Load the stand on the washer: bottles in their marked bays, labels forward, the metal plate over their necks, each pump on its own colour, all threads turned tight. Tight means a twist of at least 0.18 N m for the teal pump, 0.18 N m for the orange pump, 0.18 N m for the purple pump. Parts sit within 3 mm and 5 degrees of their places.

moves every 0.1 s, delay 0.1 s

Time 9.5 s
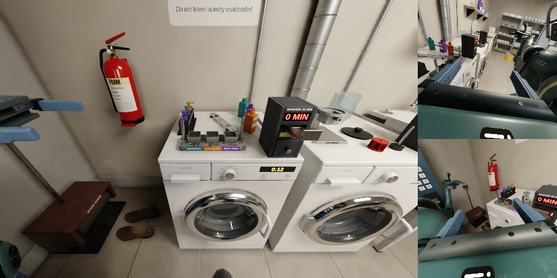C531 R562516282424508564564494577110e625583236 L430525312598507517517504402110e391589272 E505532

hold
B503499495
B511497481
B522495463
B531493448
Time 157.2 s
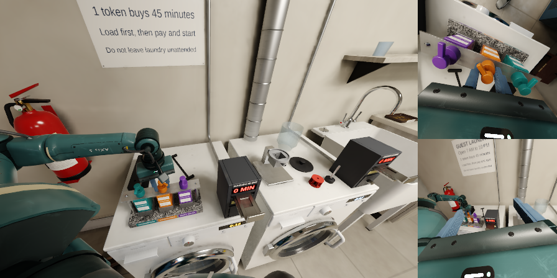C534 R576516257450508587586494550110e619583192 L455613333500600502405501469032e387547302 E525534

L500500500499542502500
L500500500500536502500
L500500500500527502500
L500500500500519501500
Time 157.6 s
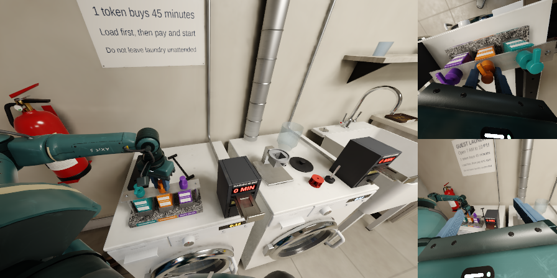C534 R576516257450508587586494550110e619583192 L455613333500600501405500531032e387547303 E525534

L500500500500513501500
L500500500500509501500
hold
hold
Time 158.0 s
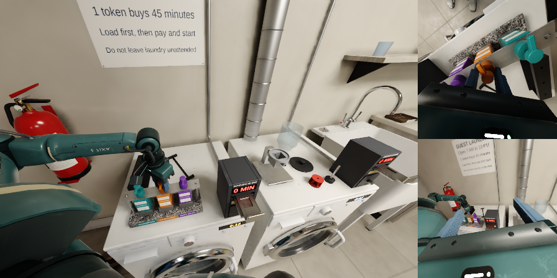C534 R576516257450508587586494550110e619583192 L455613333500600501413499550032e388547303 E525534

hold
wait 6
L500500499500502500513
hold
hold
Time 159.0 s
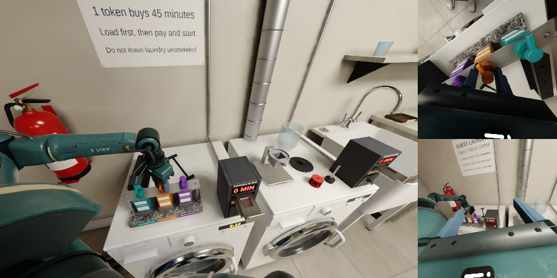C534 R576516257450508587586494550110e619583192 L455613333500600501414500551034e388547303 E525534

hold
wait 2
L500488501500500500526
L499475500499498501500
L496465498496489503500
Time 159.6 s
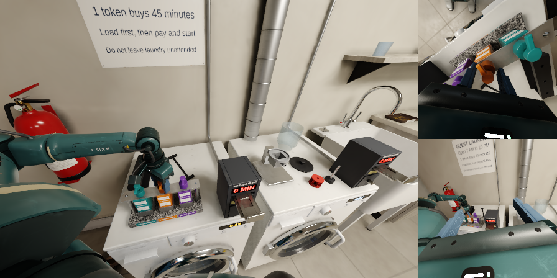C534 R576516257450508587586494550110e619583192 L455611333500600500415499552048e387547303 E525534

L491463496492479504500
L487471494487470504500
L485482492483464504500
L486489492482463502500
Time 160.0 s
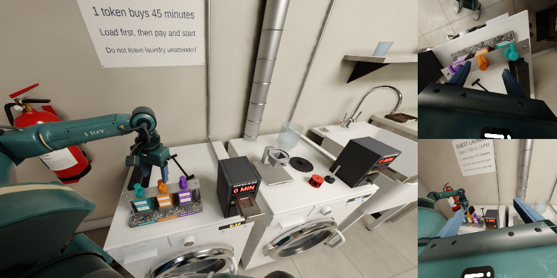C534 R576516257450508587586494550110e619583192 L451596331497599488403500526071e387545303 E525534

L489490492482463500500
L491491493482463497500
L493492494483464495500
L494492495485466493500
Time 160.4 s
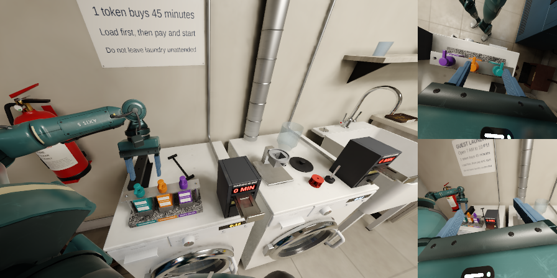C534 R576516257450508587586494550110e619583192 L447592328512592463405500470071e385544299 E525534

L494491496487466491500
Re500500499 L493491497488467490500e484496467
L492490498490468489500
L491488499492470488500
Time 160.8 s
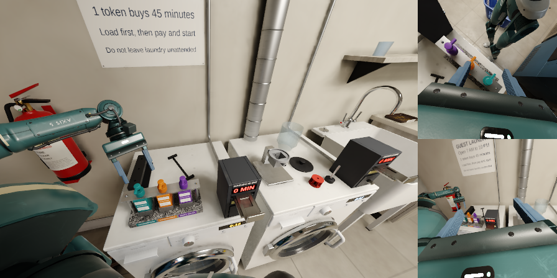C534 R576516257450508587586494550110e619583192 L444588326544580459432500427071e379541287 E525534

L489488499493472488500
L490490499496479491500
L493494500498487494500
L496497500
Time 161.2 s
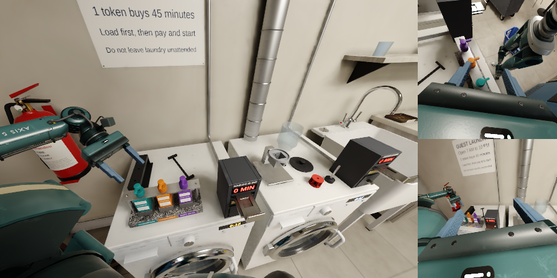C534 R576516257450508587586494550110e619582192 L439583326570567475467500406071e374539271 E525534

hold
L500500500500500500500
hold
hold
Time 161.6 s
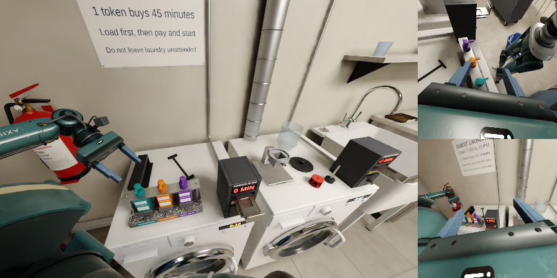C534 R576516257450508587586494550110e619582192 L438582326573565479472500404071e373539268 E525534

hold
hold
hold
hold
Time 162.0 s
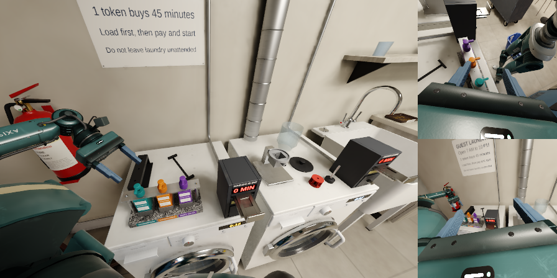C534 R576516257450508587586494550110e619582192 L438582326573565478472500404071e374539268 E525534

hold
hold
hold
hold
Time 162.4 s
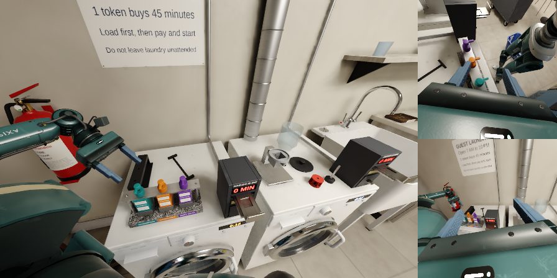C534 R576516257450508587586494550110e619582192 L438582326573565478472500404071e374539268 E525534

done
